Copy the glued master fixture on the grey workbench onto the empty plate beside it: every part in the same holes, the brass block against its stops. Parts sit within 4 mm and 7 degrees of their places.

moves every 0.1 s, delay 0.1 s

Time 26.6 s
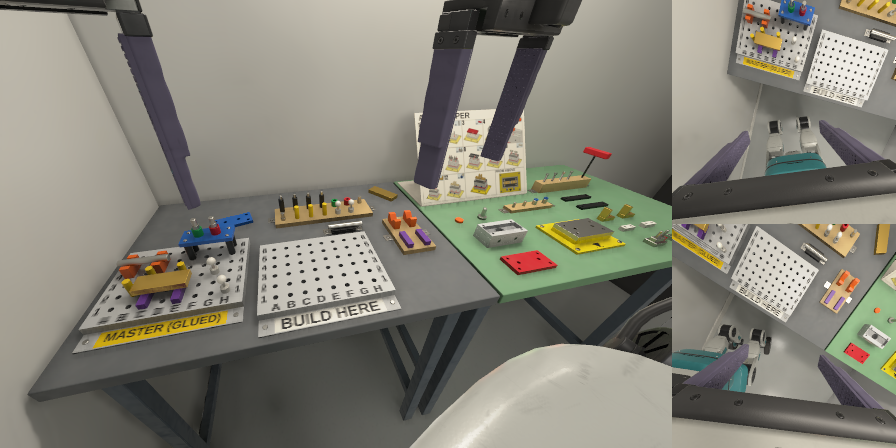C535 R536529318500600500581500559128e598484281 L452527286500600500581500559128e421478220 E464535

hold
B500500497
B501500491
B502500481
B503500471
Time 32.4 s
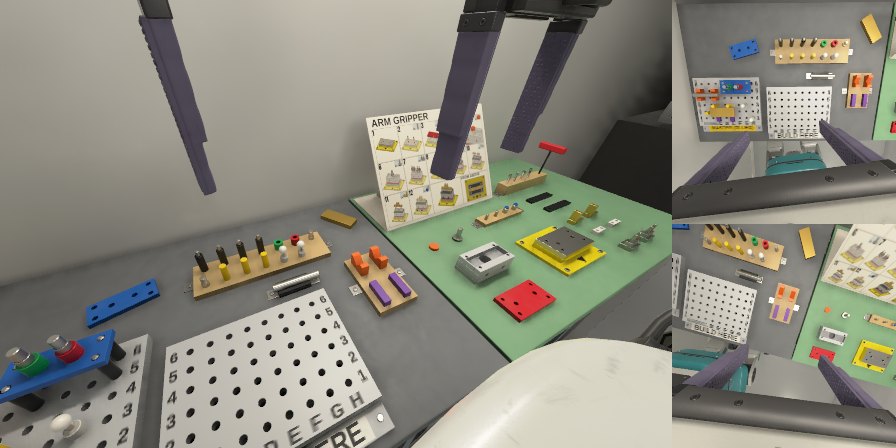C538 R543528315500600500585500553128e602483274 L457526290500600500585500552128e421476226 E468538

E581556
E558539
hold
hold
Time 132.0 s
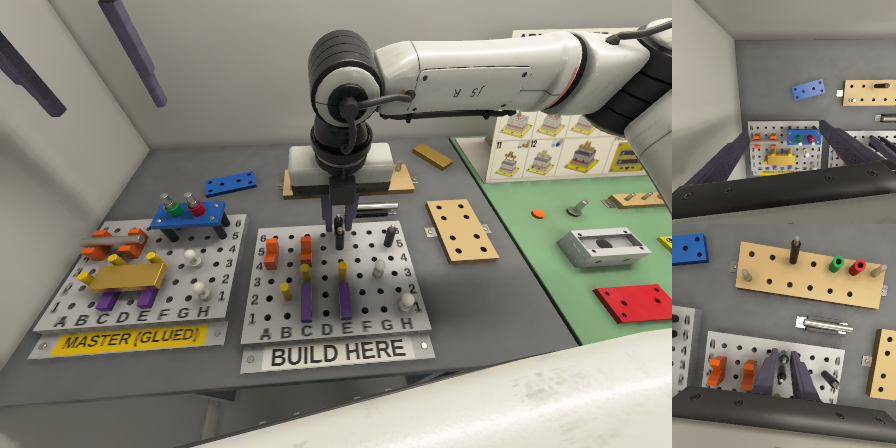C552 R500589319499599516600500507023e575524312 L415544340500600500598500521128e404493267 E488551

R500497500500500500504
R500492500
R500483500
R500473500
R499468506499501500500
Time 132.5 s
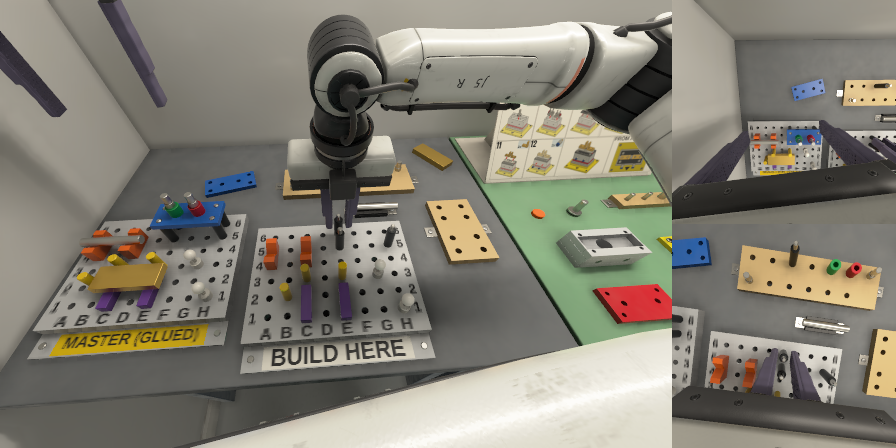C552 R500585319499599516600500507023e575522312 L415544340500600500598500521128e404493267 E488551

R498469516497503500500
R497475528496505500500
R496482540496507500500
R495491547497507500500
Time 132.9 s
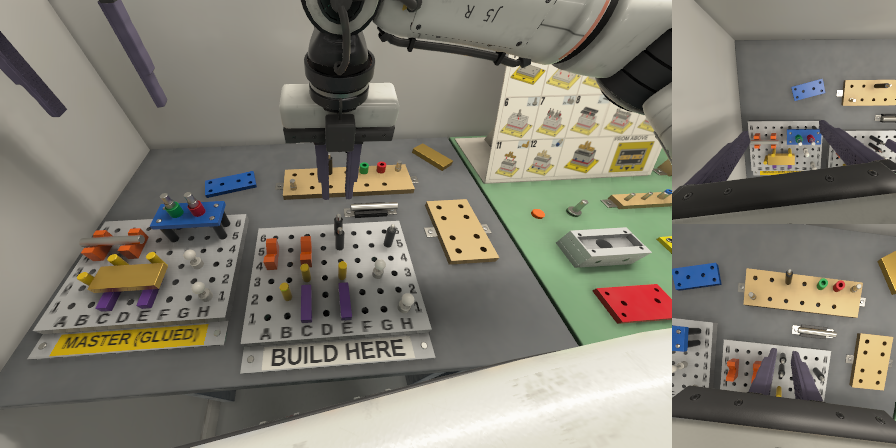C552 R499572326499599512600500502027e573517311 L415544340500600500598500521128e404493267 E488551

R494498549497507500500
R495503549497507500500
R495506548497506500500
R495509544498506500500
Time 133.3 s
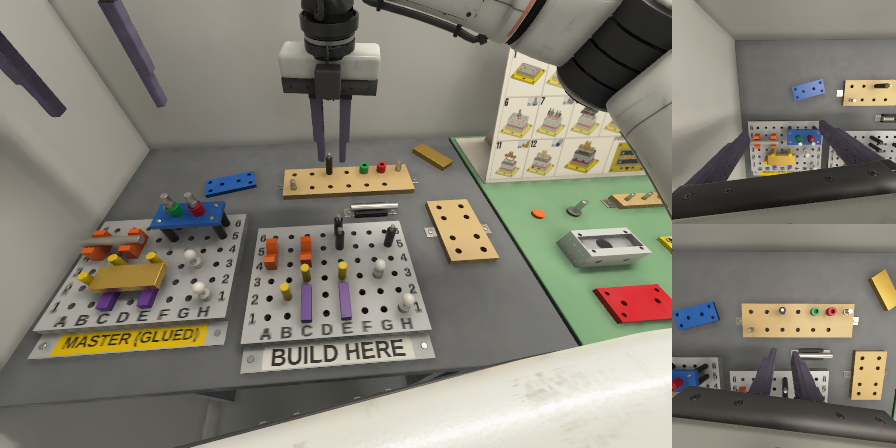C552 R497570347501600505600500491027e563518313 L415544340500600500598500521128e404493267 E488551

R495512538498506500500
R497514529499505501500
R498516519500504501500
R499514511500502500500
